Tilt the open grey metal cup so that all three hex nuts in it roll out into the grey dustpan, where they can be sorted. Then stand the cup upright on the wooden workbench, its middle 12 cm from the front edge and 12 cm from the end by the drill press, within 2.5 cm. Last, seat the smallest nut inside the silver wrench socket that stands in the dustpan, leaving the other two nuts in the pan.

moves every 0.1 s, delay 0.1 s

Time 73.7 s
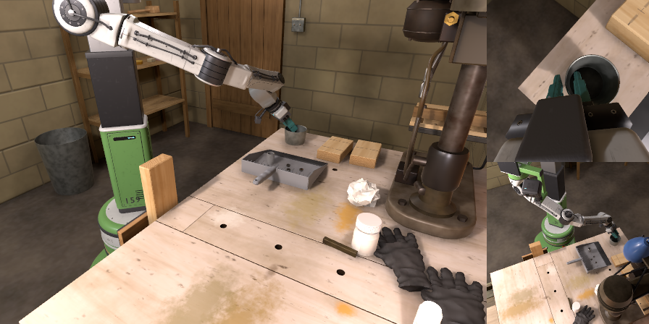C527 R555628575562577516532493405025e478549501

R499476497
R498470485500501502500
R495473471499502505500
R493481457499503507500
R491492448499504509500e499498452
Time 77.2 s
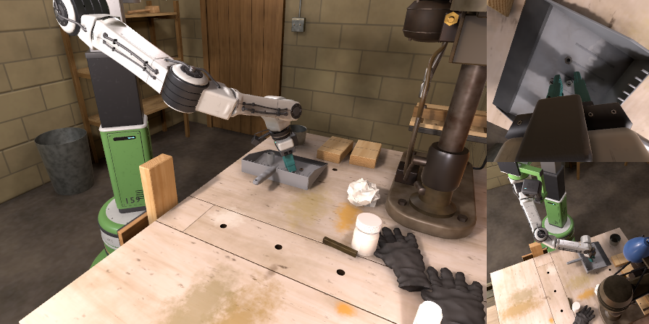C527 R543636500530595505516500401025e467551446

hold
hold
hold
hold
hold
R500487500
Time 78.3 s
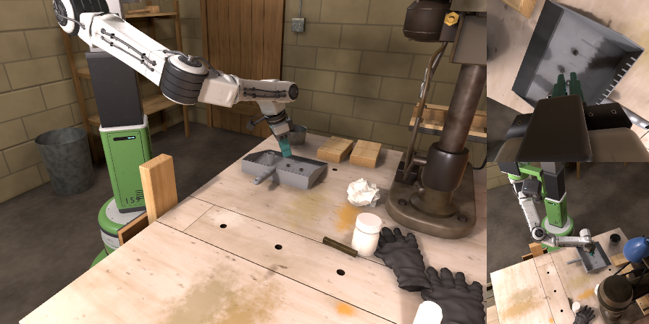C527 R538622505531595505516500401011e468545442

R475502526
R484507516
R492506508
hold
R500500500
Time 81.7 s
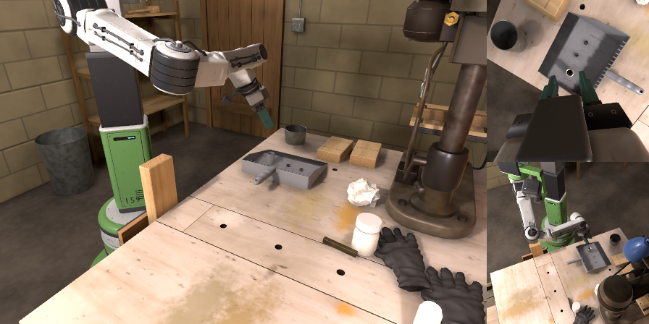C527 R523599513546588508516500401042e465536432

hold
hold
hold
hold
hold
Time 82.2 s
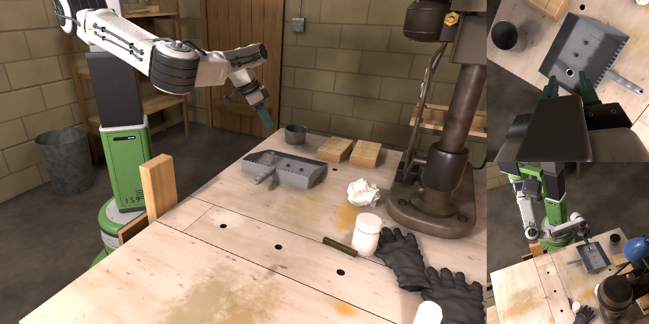C527 R524599513546588508516500401042e465536432

hold
hold
hold
hold
hold
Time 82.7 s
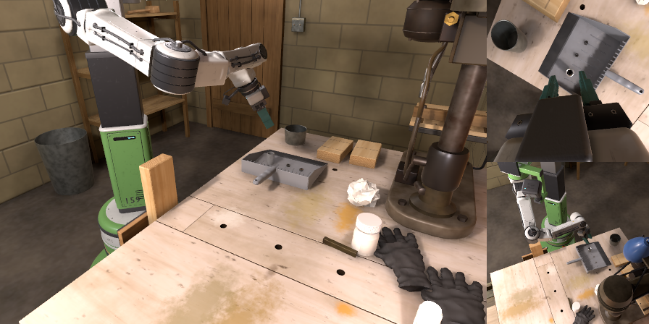C527 R524599513546588508516500401042e465536432

done
